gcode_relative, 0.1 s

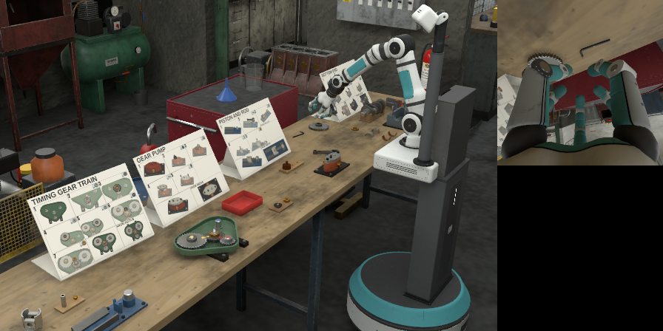R 658 -106 145, 57 -10 -82, 82 15 55, 51, tips 0 -33 147, 32 -10 146, 19 27 146, -19 27 147, -32 -10 147. Base. Camera -951 2632 1247, 55 -73 -41, -80 -60 0

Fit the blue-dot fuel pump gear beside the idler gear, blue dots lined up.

G91 G1 X-0.5 Y-0.3 Z0.3 A0.0 B0.0 C0.0 S50.8
M100 (base) 3.0 -19.4 0.0
